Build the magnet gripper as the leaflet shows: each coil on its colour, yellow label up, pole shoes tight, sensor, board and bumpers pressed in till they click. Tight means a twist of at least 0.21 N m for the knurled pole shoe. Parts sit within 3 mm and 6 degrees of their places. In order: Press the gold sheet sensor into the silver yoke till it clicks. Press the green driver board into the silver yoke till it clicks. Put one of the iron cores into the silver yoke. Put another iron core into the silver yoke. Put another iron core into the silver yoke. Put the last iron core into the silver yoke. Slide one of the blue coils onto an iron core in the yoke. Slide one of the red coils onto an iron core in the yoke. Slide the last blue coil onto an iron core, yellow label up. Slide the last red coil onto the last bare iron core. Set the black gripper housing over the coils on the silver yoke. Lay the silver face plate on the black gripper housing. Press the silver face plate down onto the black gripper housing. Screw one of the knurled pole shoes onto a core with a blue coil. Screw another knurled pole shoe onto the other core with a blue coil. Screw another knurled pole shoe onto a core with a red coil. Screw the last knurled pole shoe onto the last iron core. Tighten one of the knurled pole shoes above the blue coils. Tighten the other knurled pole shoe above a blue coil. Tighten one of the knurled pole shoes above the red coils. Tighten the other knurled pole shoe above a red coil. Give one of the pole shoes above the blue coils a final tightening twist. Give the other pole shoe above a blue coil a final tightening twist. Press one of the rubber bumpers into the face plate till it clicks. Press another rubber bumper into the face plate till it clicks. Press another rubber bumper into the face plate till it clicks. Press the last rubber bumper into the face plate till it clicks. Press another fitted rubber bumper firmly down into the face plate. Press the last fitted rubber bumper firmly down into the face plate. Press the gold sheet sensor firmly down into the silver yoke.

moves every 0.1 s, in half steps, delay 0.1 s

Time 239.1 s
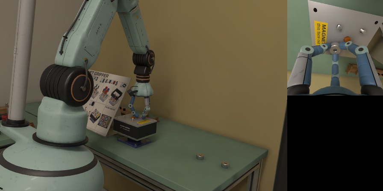C512 R506586546500600500464500593023t500481646i517510646m483510647e477458497

R501498498500548500500t500509496i487495493m512490493
R501500498500548500500
R500500500500550500500t500510496i485494493m514489492
R500498500502550501500t500511495i483492491m516488491
R501500498502548501500t500510496i485494493m514489492
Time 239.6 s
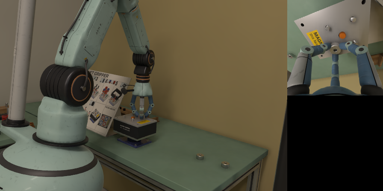C512 R506586546500600500510500600023t500480646i517510646m483510646e477458497

R501500498500548500500t500509496i487495493m512490493
R500498500499550502500i486495493m513490493
R500500500499550502500t500511495i483493492m515488492
R501500498500548500500t500509496i485495493m513489493
R501498498502548501500
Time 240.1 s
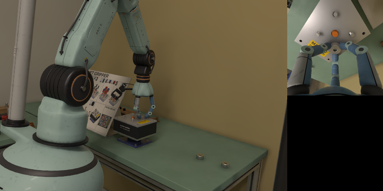C512 R506586546500600499554501584023t500480646i517510646m483510646e477458497

R501500498502550501500t500511495i483494492m514488492
R501500498500548500500t500512494i482492490m516487490
R500498500500548500500t500513494i481492490m517487490
R500500500500550500500
R501498498502550501500t500511495i483494492m514488492
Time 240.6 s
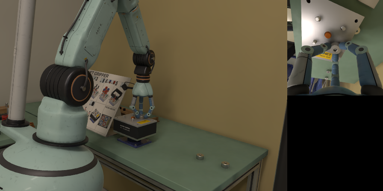C512 R506586546500600500586500551023t500481646i517509646m484510646e477458497

R501498498502550501500t500508497i486496494m511489494
R500500500500548500500t500510496i483496492m512488493
R500500500500548500500t500512495i481495491m514487492
R500500500500548500500t500514493i479494489m515485490
R500500500500536500500
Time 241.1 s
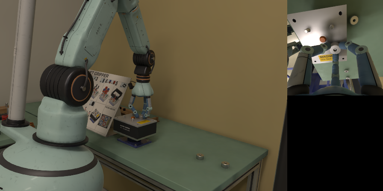C512 R506586546500600500600500507023t500480646i518508646m485511646e477458497

R500500500500496500500i478495489
Rt500513494i478496489m514484490
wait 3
Rt500511495i483494492m514489492
Rt500505498i492498497m505494497
Rt500499500i501500500m499500500
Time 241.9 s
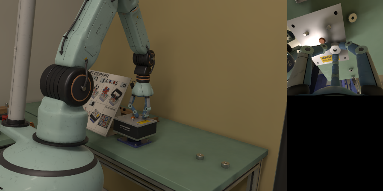C512 R506586546500600500600500505024t500480646i518509646m484511646e477458497

R500498500t500499500i501501500m499500500
R500496500
R500492500
R500486500
R500480500i499500499
R500478500t500501500m499500500
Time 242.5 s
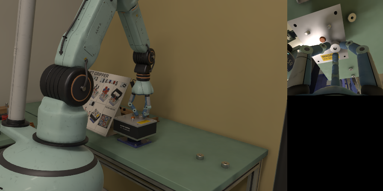C512 R506583546500600500600500504026t500479646i519510646m483511646e476456495

R500486500t500500501i500501500
Rt500499501m498500500
hold
Rt500499500
Rt500496500i503502501m497502500
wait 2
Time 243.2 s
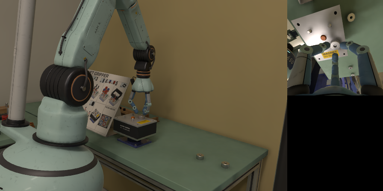C512 R506581546500600500600500504031t500476647i520511646m480512647e475456494

hold
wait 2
R499474502500502500500t500496500i504503500m496502500
R502450508500504500500
R506442533500508500500i503502500
R511450561500512500500
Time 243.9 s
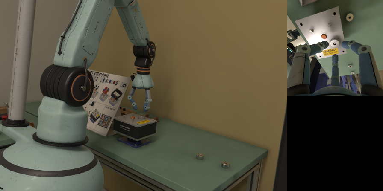C512 R506574547500600500600500502041t500471647i525514647m475514647e473454492

R516476585500514500500
R517508592500516500500
R512550571502516501500
R508582543502516501500
R504596521503516499500
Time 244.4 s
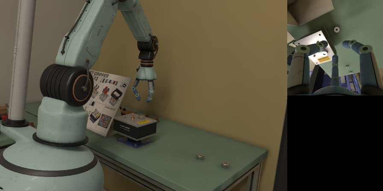C512 R510577567500600499599500488043t500471647i525515647m474515647e479464507

R502596505503514499500
R500584500
R501566498501504498500
R499536497501504498500
R498510499
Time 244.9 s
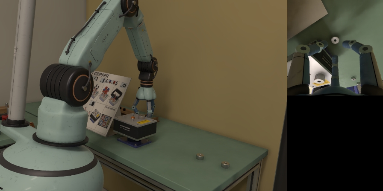C512 R510597569500600500598500480043t500471647i525515647m474515647e483472515

hold
R500500500
R500504500
R503516495
R505532491499498502500
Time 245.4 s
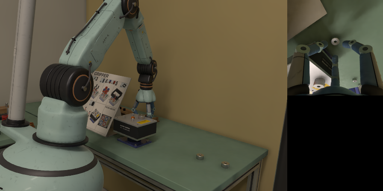C512 R510599569500600500598500479043t500471647i525515647m474515647e484473516

R503548495
R501556498
R500548500
R500532500
R500516500
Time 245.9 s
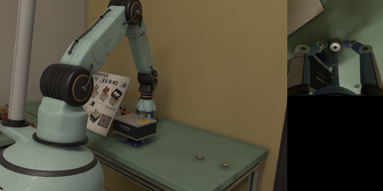C512 R510611568499600499598500479043t500471647i525515647m474515647e487480521

hold
R500500500
hold
Rt500506500i495497500m504497500
R500498500
R501496503503502499500m504497500
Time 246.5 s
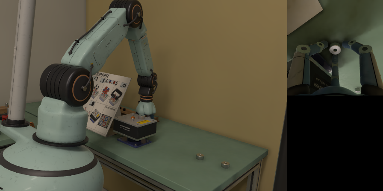C512 R511612568500600500598500479036t500475647i522513647m477513647e487480521

Rt500506500i495497500m505498500
Rt500505500i495497500m505498500
Rt500505500i495497500m505498500
Rt500501500i495497500m500499500
Rt500503498i497498498m503498498
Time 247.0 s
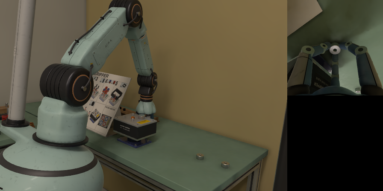C512 R511612568500600501598500479026t500479647i517510648m480512647e487480521

Rt500507497i492495496m509495496
Rt500510496i490494495m512493495
hold
Rm510493495
Rt500508497i490495495
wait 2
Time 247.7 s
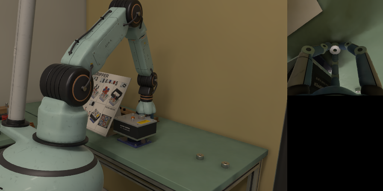C512 R511612568500600501598500479024t500481647i516509647m481511647e487480521

hold
R500496500
R500480500
R500458500
R498436499
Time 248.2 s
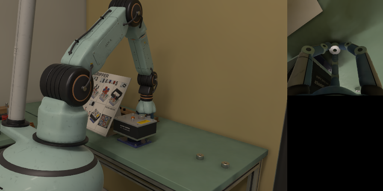C512 R511610568500600501598500479024t500480647i516509646m481511647e487479520

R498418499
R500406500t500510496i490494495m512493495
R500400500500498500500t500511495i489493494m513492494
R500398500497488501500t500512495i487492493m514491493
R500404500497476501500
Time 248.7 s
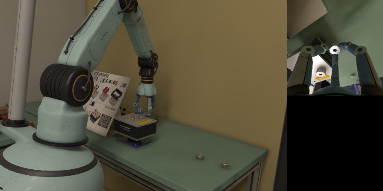C512 R511585568500600501598500480024t500481647i516509646m481511647e480465507

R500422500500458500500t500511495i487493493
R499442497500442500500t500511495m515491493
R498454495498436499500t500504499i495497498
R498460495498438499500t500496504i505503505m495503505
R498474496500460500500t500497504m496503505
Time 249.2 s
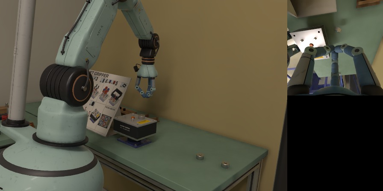C512 R510568567500600501598500521000t500491642i506503641m493503641e476460501

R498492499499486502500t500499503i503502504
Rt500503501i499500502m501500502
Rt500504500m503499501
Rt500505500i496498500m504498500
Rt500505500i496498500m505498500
